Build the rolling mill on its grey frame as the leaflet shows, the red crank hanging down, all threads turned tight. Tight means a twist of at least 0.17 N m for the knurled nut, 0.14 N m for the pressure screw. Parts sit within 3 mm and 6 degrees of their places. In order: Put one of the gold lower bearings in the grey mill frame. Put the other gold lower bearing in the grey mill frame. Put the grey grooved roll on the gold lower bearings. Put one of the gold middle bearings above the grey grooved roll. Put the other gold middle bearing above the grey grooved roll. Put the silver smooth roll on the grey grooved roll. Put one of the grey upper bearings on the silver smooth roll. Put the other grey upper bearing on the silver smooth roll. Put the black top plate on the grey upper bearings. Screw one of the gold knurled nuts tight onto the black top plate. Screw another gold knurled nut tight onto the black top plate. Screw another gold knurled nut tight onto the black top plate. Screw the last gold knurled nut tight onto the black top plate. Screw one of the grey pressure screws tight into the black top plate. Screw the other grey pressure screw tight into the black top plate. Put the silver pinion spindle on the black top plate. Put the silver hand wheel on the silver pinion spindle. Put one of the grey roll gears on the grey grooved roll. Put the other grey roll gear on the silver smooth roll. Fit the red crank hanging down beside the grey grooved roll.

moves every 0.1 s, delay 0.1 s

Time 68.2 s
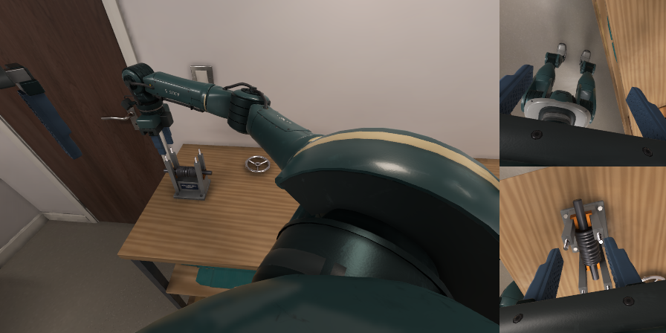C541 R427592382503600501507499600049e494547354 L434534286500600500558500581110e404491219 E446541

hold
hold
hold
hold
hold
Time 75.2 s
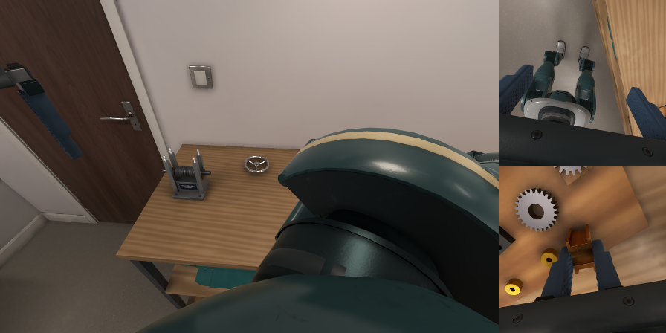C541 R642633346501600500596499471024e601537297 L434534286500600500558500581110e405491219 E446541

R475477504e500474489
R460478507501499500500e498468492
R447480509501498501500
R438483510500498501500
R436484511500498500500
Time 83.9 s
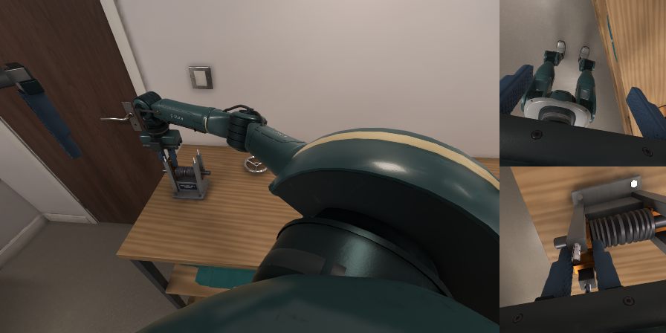C541 R425611382501600500600499493024e493558352 L434534286500600500558500581110e404491220 E446541

R501520500
R500520500
R500521500
R500521500
R501523500
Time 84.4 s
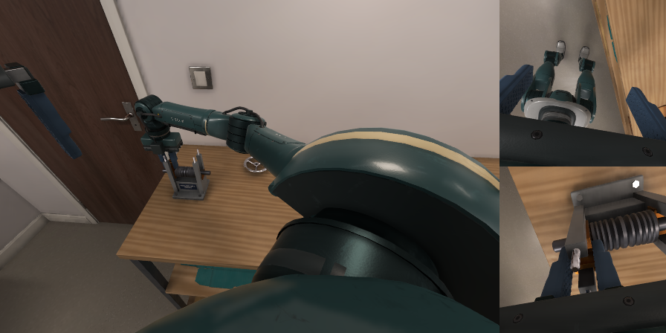C541 R425612383500600500600500493024e493559352 L434534286500600500558500581110e404491220 E446541

R501526500
R501526500
R499502502500500500500
R500502501
hold
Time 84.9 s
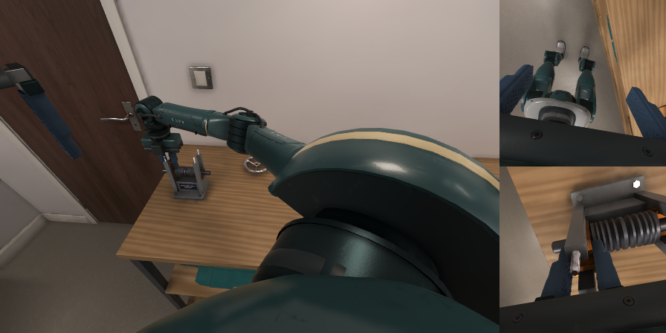C541 R426613382501600500600499493024e495559351 L434534286500600500558500581110e405491219 E446541

R499502501500500500500
hold
hold
R500500501
hold
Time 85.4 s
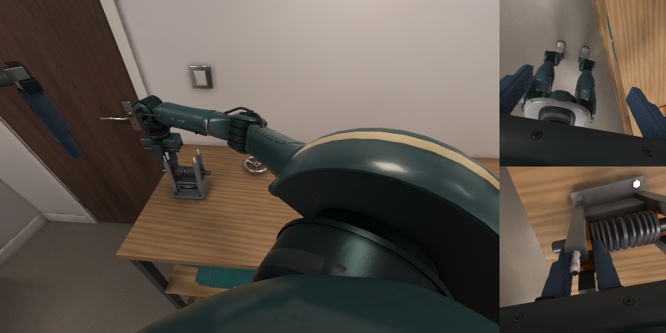C541 R426613382501600500600499493024e494559352 L434534286500600500558500581110e405491219 E446541

hold
hold
R500500500
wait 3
R500500500500500500510
hold
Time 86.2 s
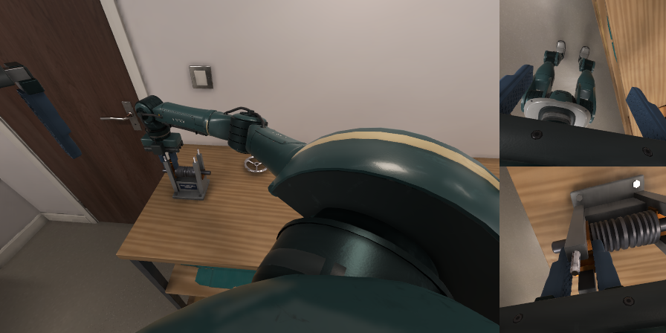C541 R426613382501600500600499493030e494559351 L434534286500600500558500581110e405491219 E446541

hold
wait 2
R500498500
R501493500
R501484501
R500474501
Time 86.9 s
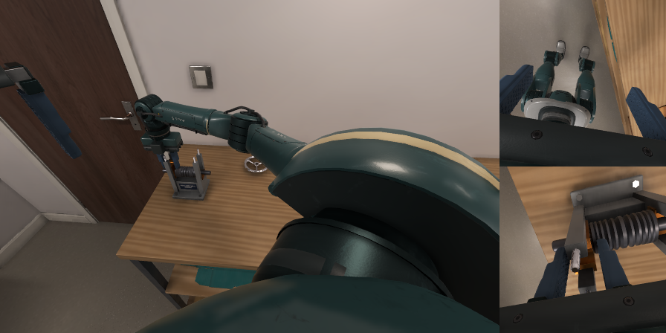C541 R426611382501600500600499493034e495557352 L434534286500600500558500581110e405491219 E446541

R500467500
R500465500499500499500
R500471500
R499481500500500500500
R500490500
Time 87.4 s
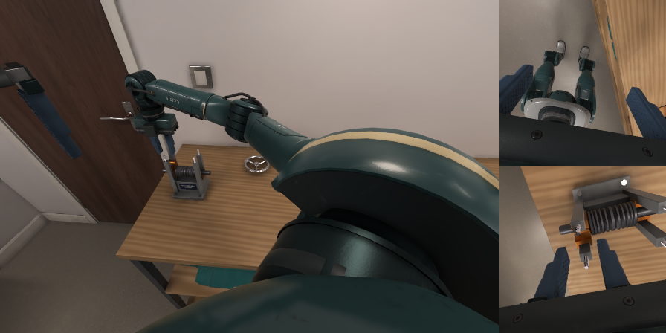C541 R426595382501600499600499493034e494550353 L434534286500600500558500581110e405491219 E446541

hold
hold
hold
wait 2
R499501500
hold
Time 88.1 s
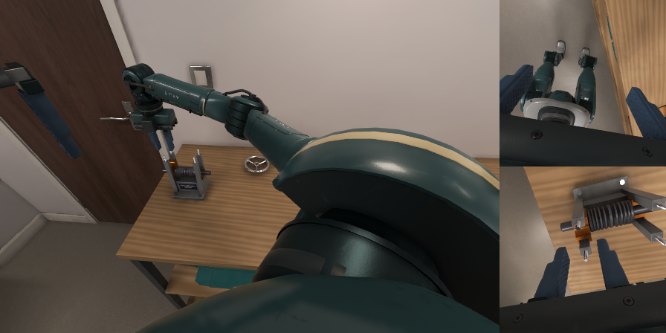C541 R426593382501600500600499493034e494550353 L434534286500600500558500581110e405491219 E446541

hold
hold
B496498500
B485491500
B472483499
B461476499
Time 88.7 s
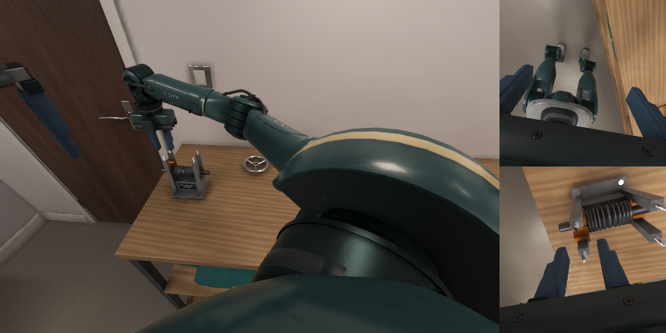C541 R426594382502600500600498493034e497550353 L434534286501600500558500581110e408491219 E446541

B455473499
B454473499
B459476499
B469482499
B483490499
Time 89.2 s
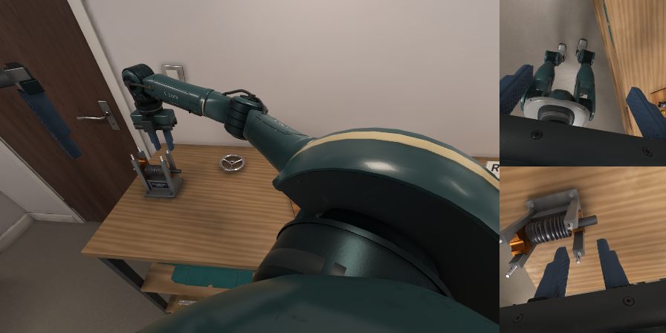C541 R425593382501600500600499493034e494550353 L434534286500600500558500581110e406491219 E446541

hold
hold
hold
hold
hold
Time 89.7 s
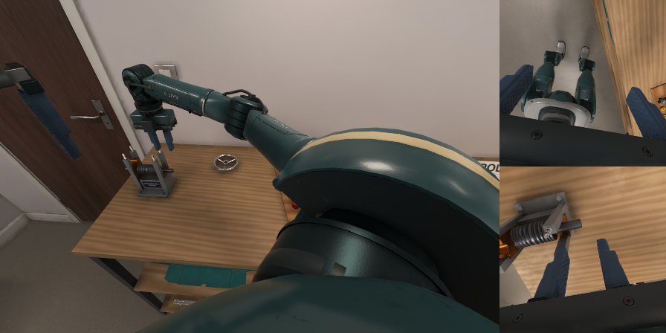C541 R426593382501600500600499493034e494550353 L434534286500600500558500581110e405491219 E446541

hold
hold
hold
hold
R505499500
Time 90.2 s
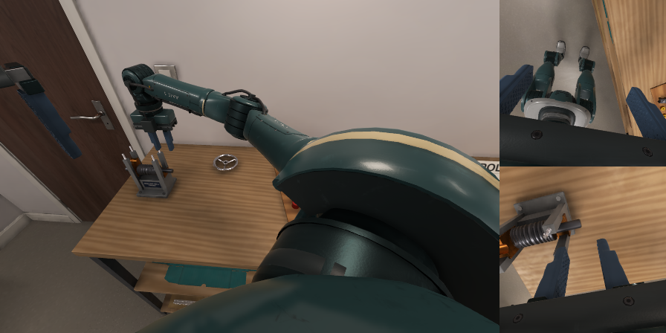C541 R426593382501600500600499493034e493550353 L434534286500600500558500581110e405491219 E446541

R511498500501499500500
R523499502501498500500
R535502504501498501500
R548506508502498501500
R557509510502498501500
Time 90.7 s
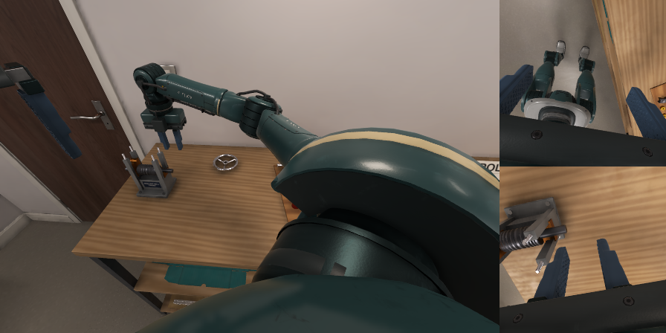C541 R438593383500600502600500496034e511553358 L434534286500600500558500581110e405491219 E446541

R561511511502497500500
R561512512502497500500
R561512512502498500500
R562512512502498500500
R562512512503497500500
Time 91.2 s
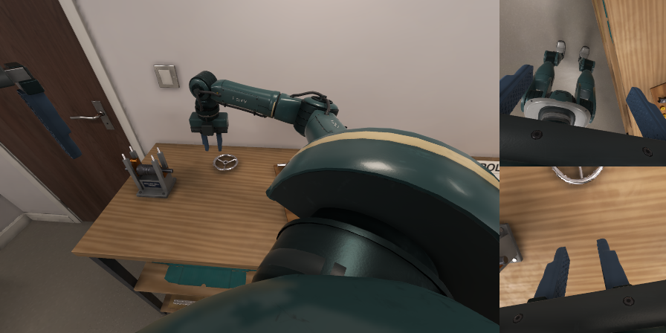C541 R471600389499600506600501500034e544551357 L434534286500600500558500581110e405491219 E446541

R562512512503497500500
R562512512502497500500
R561511512502497500503
R561511512503498500500
R562512512503498500500
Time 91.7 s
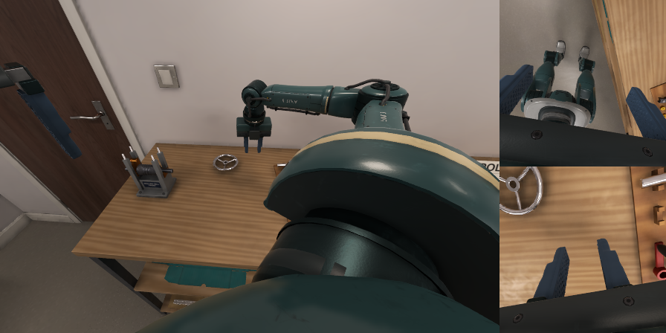C541 R505606396498599511600501506037e569538347 L434534286500600500558500581110e405491219 E446541

R562512512503497500500
R562512513503497500500
R562512513502498500500e517486482
R562511512502498500500
R561511512503497500500
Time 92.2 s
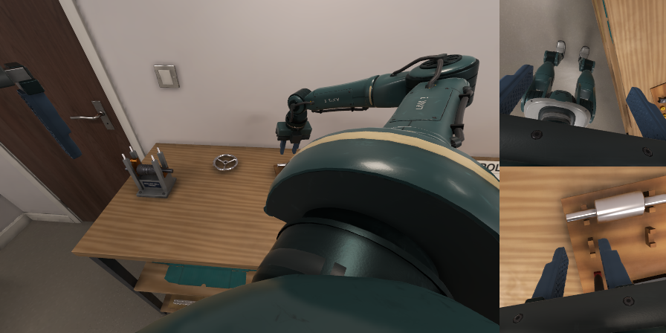C541 R539613403497599516599501511037e580527336 L434534286500600500558500581110e405491219 E446541

R562512512503497500500
R562512512503498500500
R562511512503498500500
R562512512503497499500
R560512511503497499500
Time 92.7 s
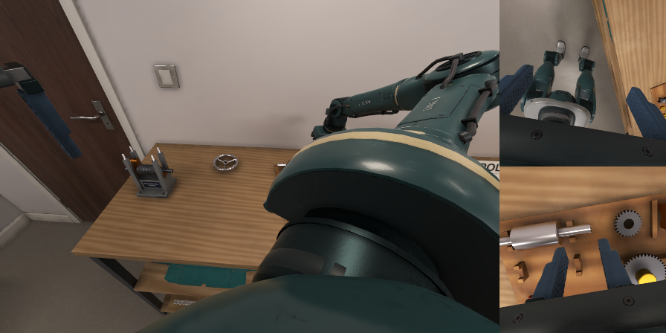C541 R573619409496598521599501515037e582528333 L434534286500600500558500581110e405491219 E446541

R555511510502497500500
R548509509502497500500
R534506507
R521504504501499499500
R510502502
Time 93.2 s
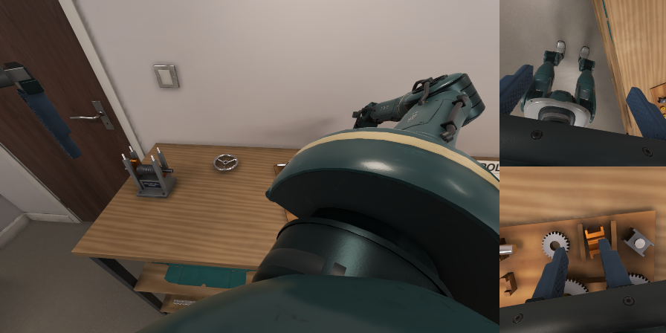C541 R598624414495597524598501519037e580537337 L434534286500600500558500581110e405491219 E446541

hold
hold
hold
R501503500
R501506500
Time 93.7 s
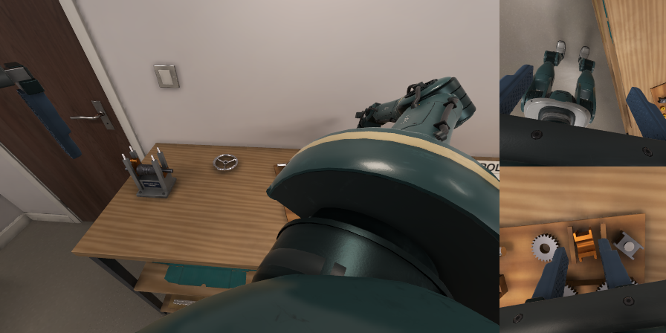C541 R600625414495597524598500519037e580537338 L434534286500600500558500581110e405491219 E446541

R501511500501500500500
R502516500
R500518500
R500517501
R500512501
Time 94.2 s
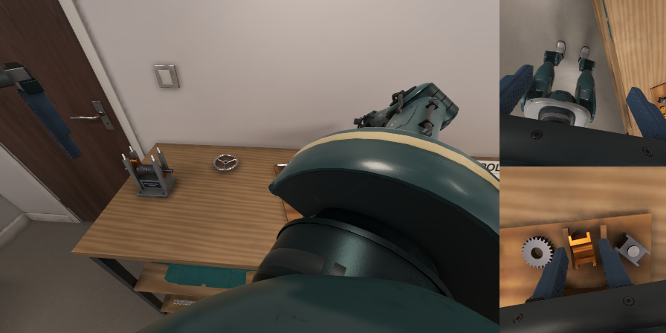C541 R600633414495597525598500519037e576542341 L434534286500600500558500581110e405491219 E446541

R500507501
hold
hold
hold
R500500499500500500472
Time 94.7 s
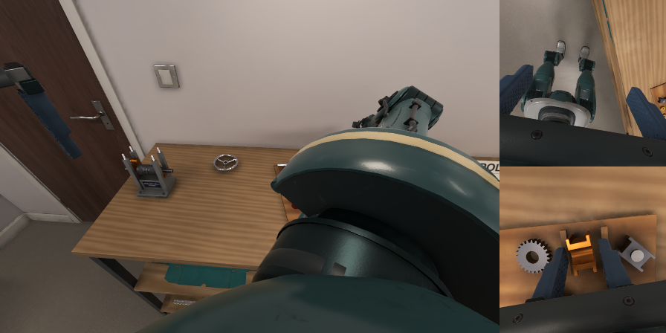C541 R600635414495597525598500519037e574543343 L434534286500600500558500581110e405491219 E446541

hold
hold
hold
hold
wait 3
R499496499
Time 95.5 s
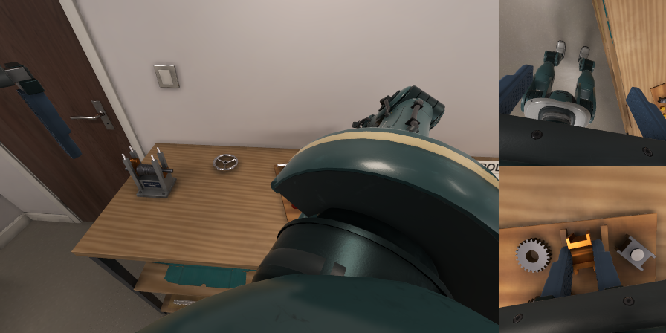C541 R600635414495597525598500519024e574543343 L434534286500600500558500581110e405491219 E446541

R496490499
R489483497500501500500
R478479496
R463477495500501500500
R449478493500502500500
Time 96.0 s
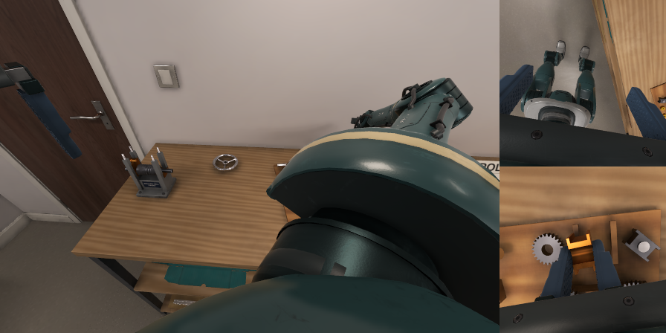C541 R593628412496597524598500518024e581533336 L434534286500600500558500581110e405491219 E446541

R440480492e505477491
R436482491500502501500e502483494
R435483490500503501500
R435485489500503501500
R436485489500503501500
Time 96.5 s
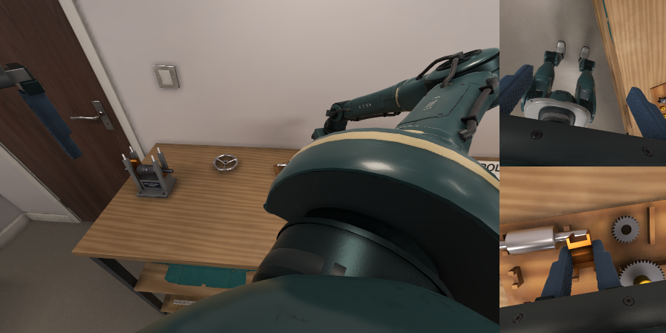C541 R560618407497597525599499515024e581524334 L434534286500600500558500581110e405491219 E446541

R436484489500503501500
R436484489500503501500
R435485489499503500500e489517515
R436485489499503500500e486524518
R436484490500503501500
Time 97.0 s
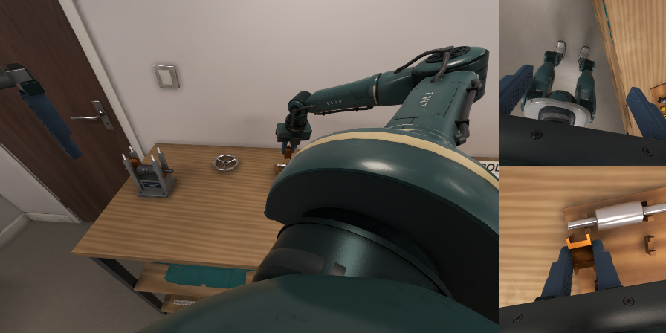C541 R525610401499597525600499509024e575530341 L434534286500600500558500581110e405491219 E446541

R436484489500503501500
R436484489500503500500
R436485489500502500500
R436485489500502501500
R437485489500503500500
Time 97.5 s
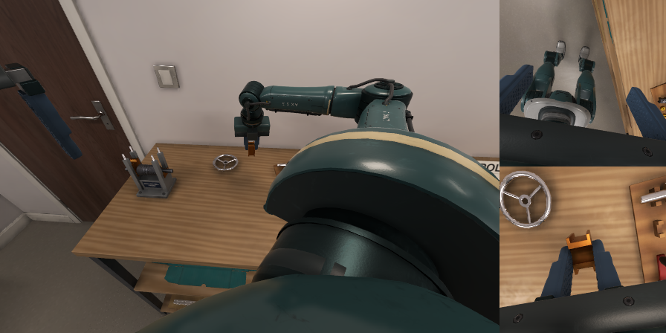C541 R490601395499597525600500504024e557547353 L434534286500600500558500581110e405491219 E446541

R437485489500503500500e442520517
R436485488500502500500
R436485489500502500500
R436487489500502500500
R436486489501503501500
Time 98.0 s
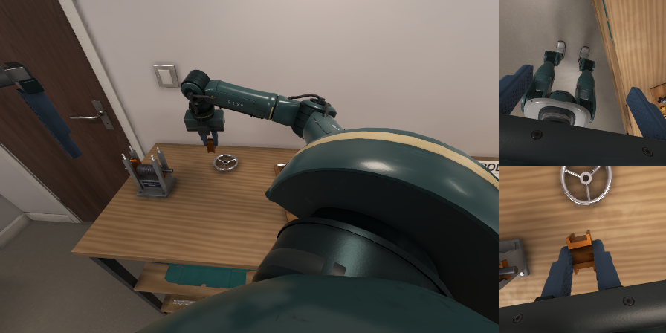C541 R455593390501597525600499499024e523555359 L434534286500600500558500581110e405491219 E446541

R436486488501503501500
R437486488500502500500
R444489490500501500500
R455493492501501501500
R470498495501501501500
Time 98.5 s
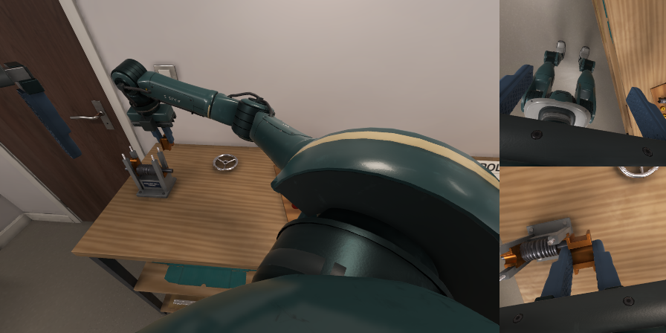C541 R423587384502597525600499494024e491550351 L434534286500600500558500581110e405491219 E446541

R483501497
R492502499
hold
hold
R501499500
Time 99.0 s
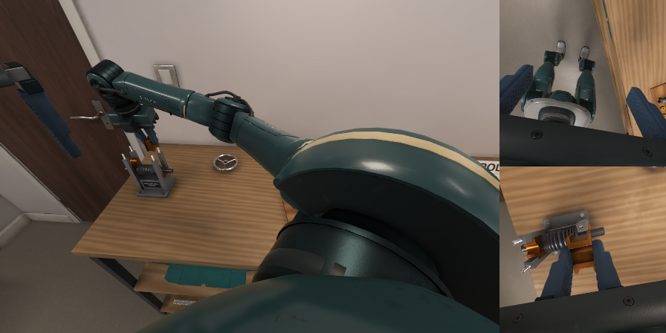C541 R416587383502597526600500494024e486549349 L434534286500600500558500581110e405491219 E446541

hold
hold
R500501500500501500500
R500503500
R500505500
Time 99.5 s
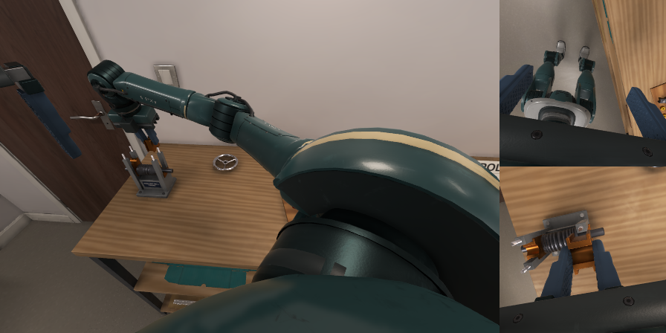C541 R416588383502597525600500493024e486550349 L434534286500600500558500581110e405491219 E446541

R500508500
R500509500501501500500
R500509500
R500507500
R500505500
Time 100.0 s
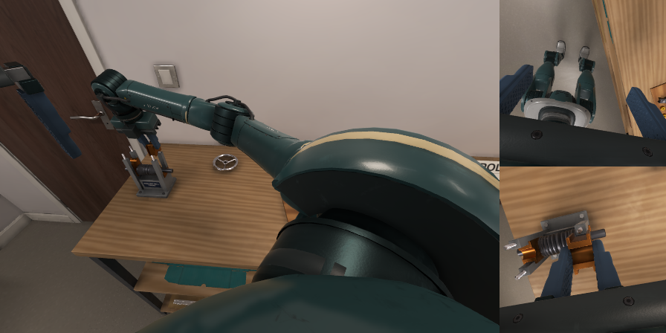C541 R416592383502596526600500492024e486552349 L434534286500600500558500581110e405491219 E446541

R500502500
hold
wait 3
R500498499
hold
hold
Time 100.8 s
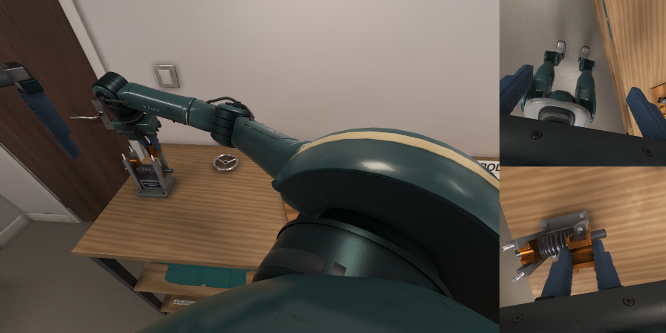C541 R416593383502596526600500492024e486552349 L434534286500600500558500581110e405491219 E446541

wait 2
R501500500
R501502500
R500504500
R500505500
R500505500
R500505500
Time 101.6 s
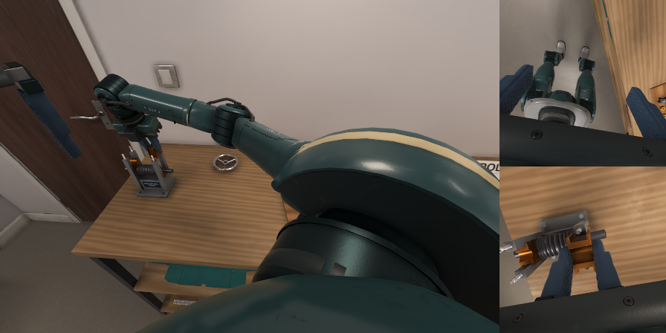C541 R416595383502596526600500492024e486553349 L434534286500600500558500581110e405491219 E446541

R500504500
R500505500499500499500
R500507500
R501509500
R501511500
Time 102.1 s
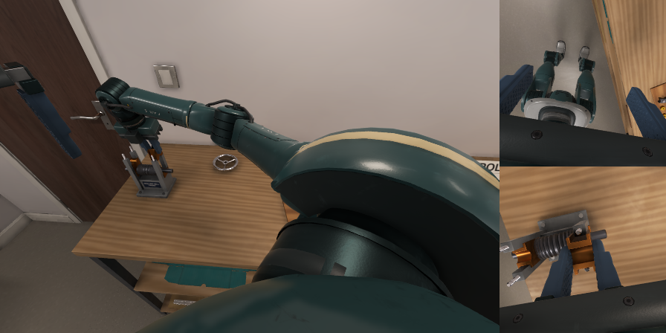C541 R415596383502597526600500492024e486554349 L434534286500600500558500581110e405491219 E446541

R501512500
R501513500
R501515500
R501517500
R501518501
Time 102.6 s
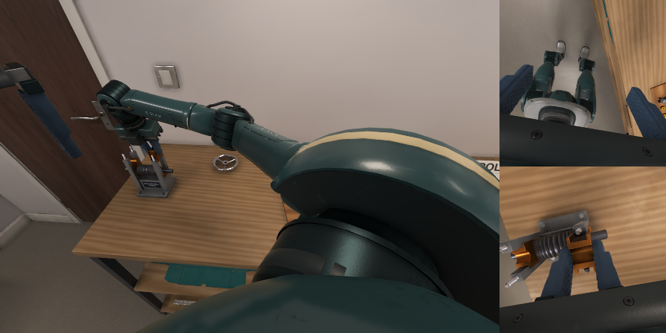C541 R415597383502596527600500492024e486554349 L434534286500600500558500581110e404491219 E446541

R501519501
R501520500
R501520500
R501520501
R501520501
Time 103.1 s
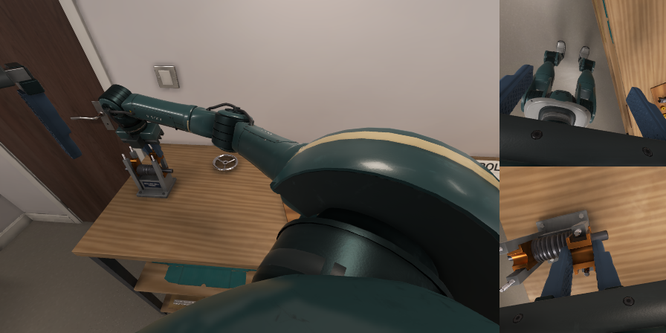C541 R415600383502596527600500492024e486556349 L434534286500600500558500581110e404491219 E446541

R501520500
R501519500
R501519501
R501519501
R501520500
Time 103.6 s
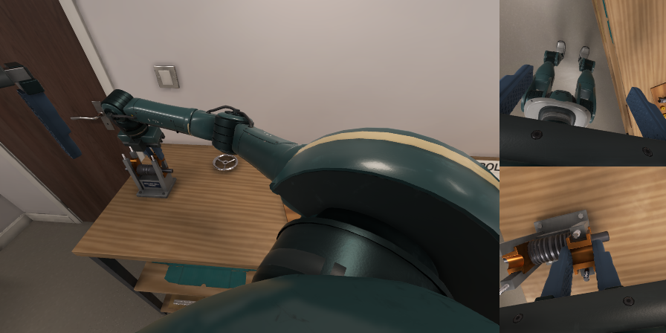C541 R415603384502596527600500492024e486557348 L434534286500600500558500581110e404491219 E446541

R501520500
R501520500
R501520501
R501520501
R501520500
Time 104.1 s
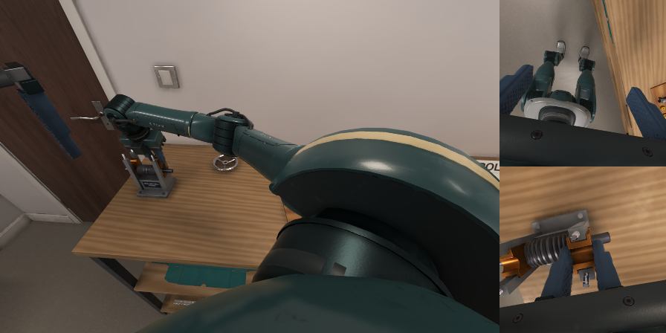C541 R415606384502596527600500492024e486558348 L434533286500600500558500581110e404491220 E446541

R501520500
R501520500
R501519500
R501520501
R501520501
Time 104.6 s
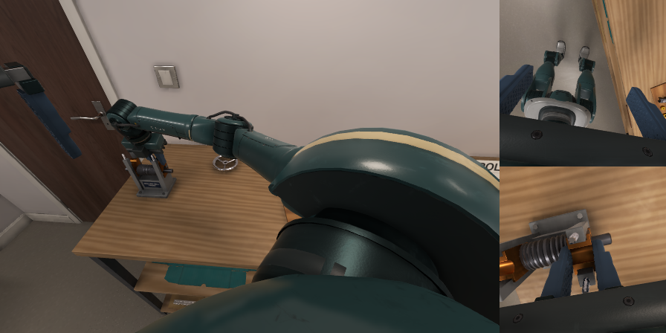C541 R415609384502596527600500492024e486559348 L434533286500600500558500581110e404491219 E446541

R501520500
R501520500
R501520500
R501520500
R501520500
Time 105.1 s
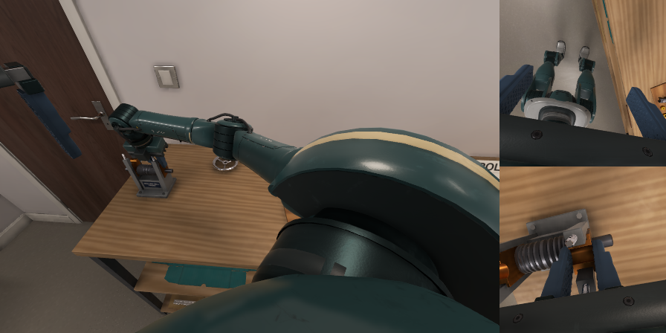C541 R415612384502596527600500492024e485560347 L434533286500600500558500581110e404491220 E446541

R501522500
R501525500499500499500
R501527500
R499502502499500500500
R500502501
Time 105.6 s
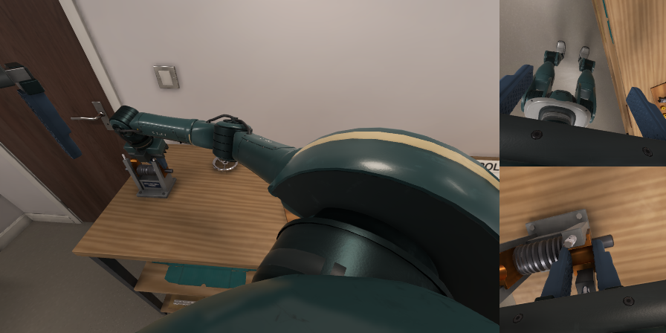C541 R415613384502596527600500492024e485561348 L434533286500600500558500581110e404491220 E446541

hold
hold
hold
hold
R500500500500500500500
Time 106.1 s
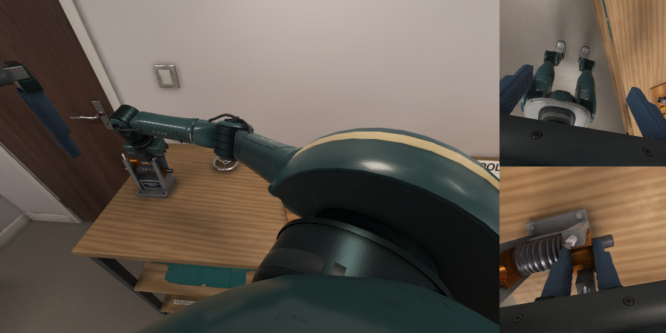C541 R415613383502596526600500492024e486560347 L434533286500600500558500581110e405491219 E446541

hold
hold
hold
R500500501500500500510
R500501501
R500501500
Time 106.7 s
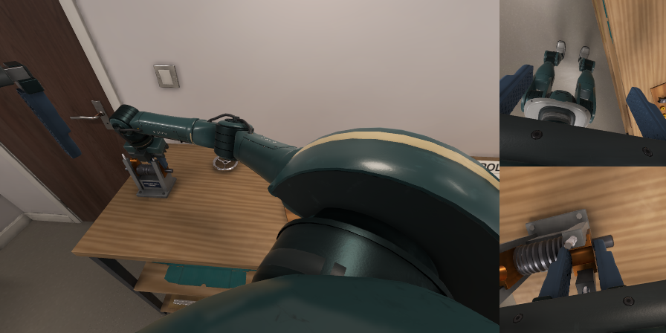C541 R416612383502596527600500492034e486560347 L434534286500600500558500581110e405491219 E446541

hold
hold
R500498500
R501494500499499499500
R501483500
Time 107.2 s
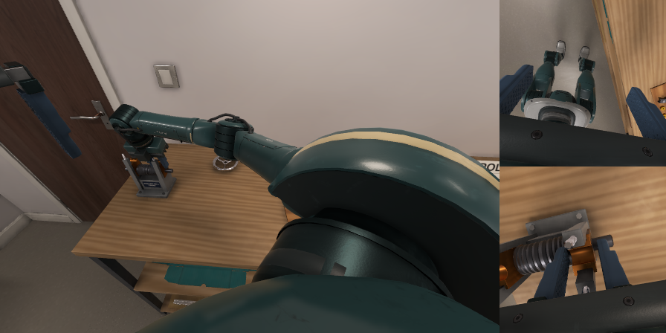C541 R416611383502597526600499493034e486560347 L434534286500600500558500581110e405491219 E446541

R500473500
R500467500
R500466500
R500471500
R499480499
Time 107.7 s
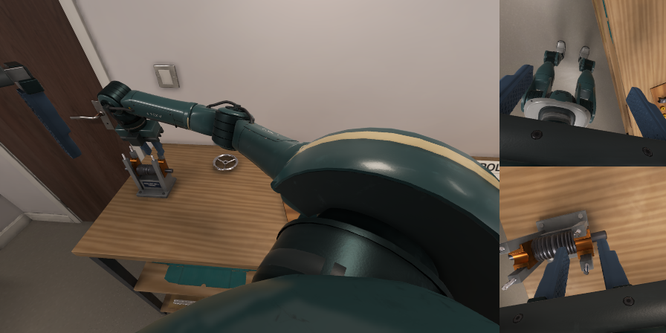C541 R416595383503597526600499493034e486553349 L434534286500600500558500581110e405491219 E446541

R500489499
hold
hold
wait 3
R500501500
hold
